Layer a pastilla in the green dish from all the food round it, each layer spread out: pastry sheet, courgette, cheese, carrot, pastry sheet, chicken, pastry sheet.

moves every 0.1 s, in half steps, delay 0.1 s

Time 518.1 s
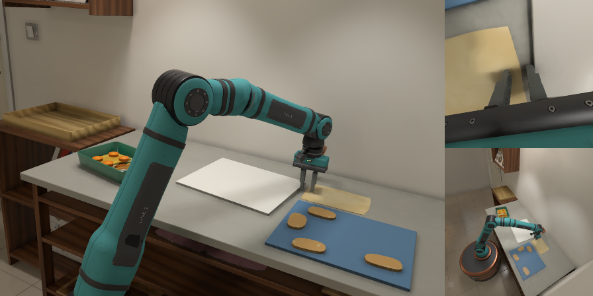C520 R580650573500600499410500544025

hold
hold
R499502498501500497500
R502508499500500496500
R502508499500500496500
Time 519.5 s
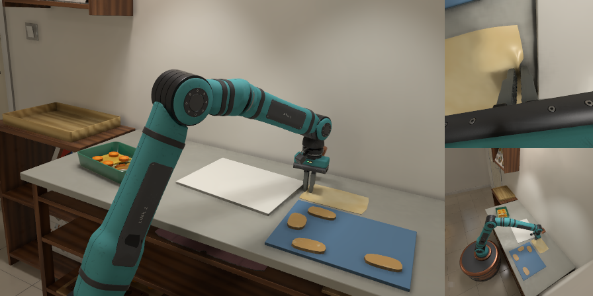C520 R582651572503600499410503544007

R510502493
R506502495498500496500
R504502496
hold
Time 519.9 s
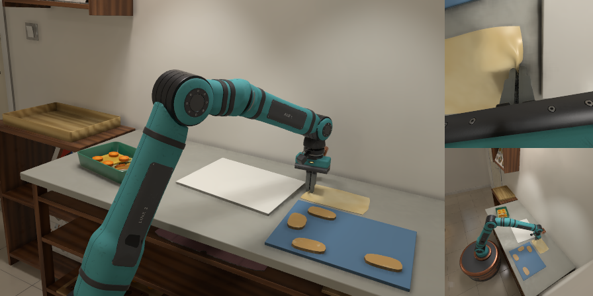C520 R583651572504600498410505544003

hold
hold
R499482498
R497458499
R497426499
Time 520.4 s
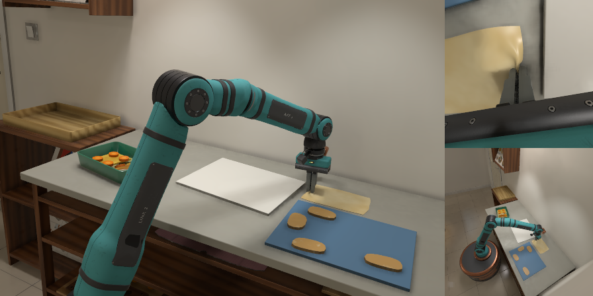C520 R584650572505600498410505544003

R496400500
R497382499
R497370499
R497362499
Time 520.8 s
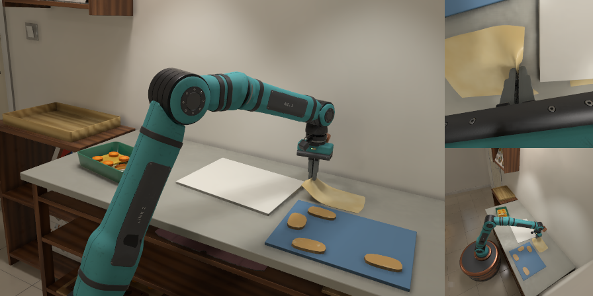C520 R583634572505600498410506544003

R497358499
R497358499
R496360500
R487362500500502500500
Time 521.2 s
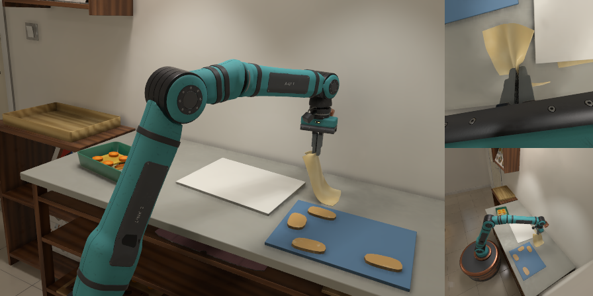C520 R583610572505600498410506544003

R472368498500504500500
R440390496
R408416494501504502500
R381450494501506502500
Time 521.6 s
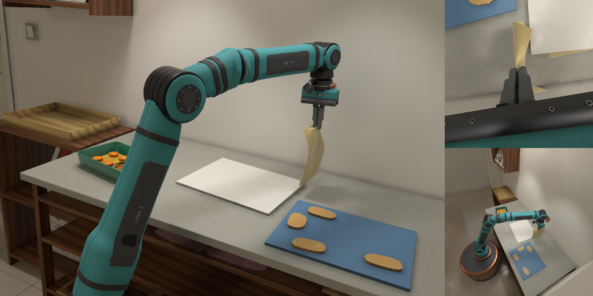C520 R580592572505600498411505545003

R368474494
R363492494501506502500
R360498493
R360498493501506502500
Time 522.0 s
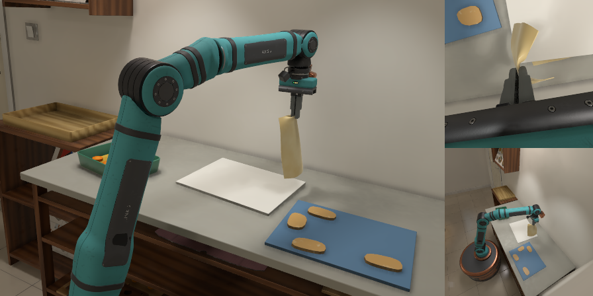C520 R559586571504600498412505548003

R360498493501506502500
R360498493501506502500
R360498493501506502500
R359498494
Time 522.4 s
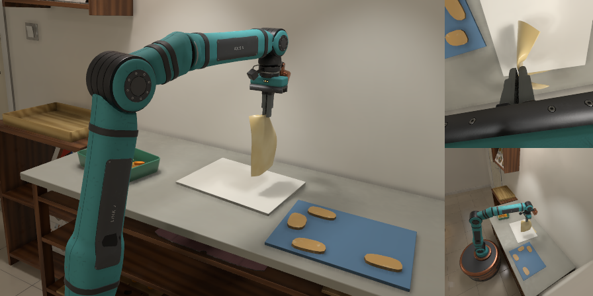C520 R535586570504600498414504551003

R359498494501504502500
R360498493502504504500
R360498493502506504500
R360498493502506504500
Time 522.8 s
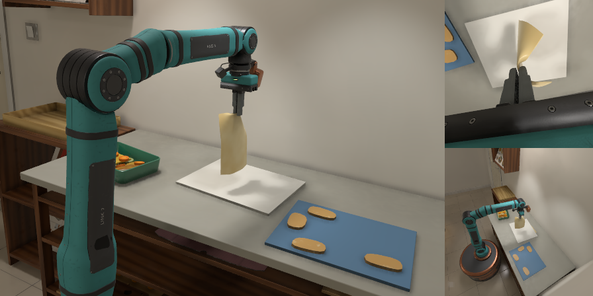C520 R512586570503600498415504553003

R360498493501506502500
R360498491501506502500
R360498493
R360498493502504504500
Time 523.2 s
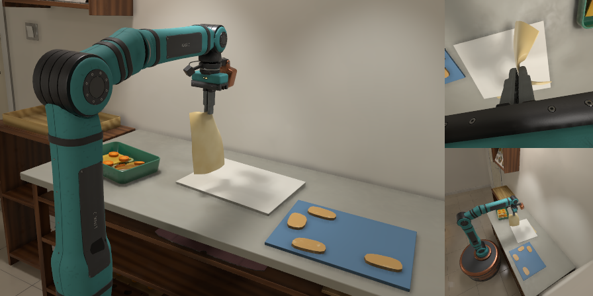C520 R488586569503600499417503556003

R362498492502506504500
R369498493
R380496492502506504500
R403498494
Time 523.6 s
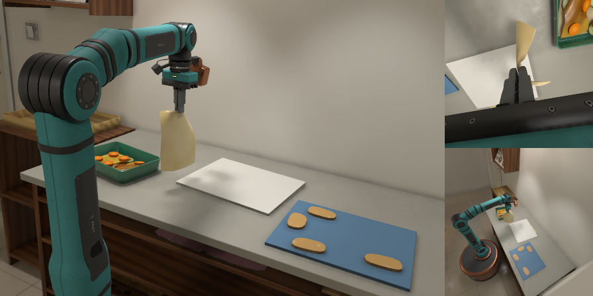C520 R465586568502600499419502558003

R427496496502506504500
R456498497
R479498499
R493498499
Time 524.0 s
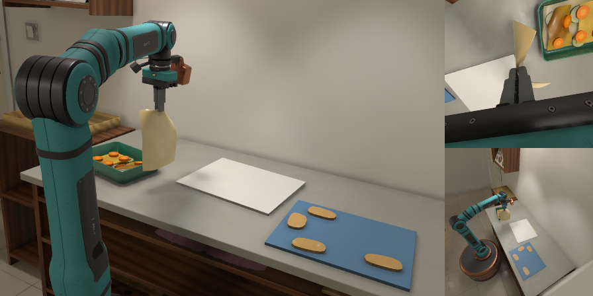C520 R451586568501600500420501560003

hold
hold
hold
hold
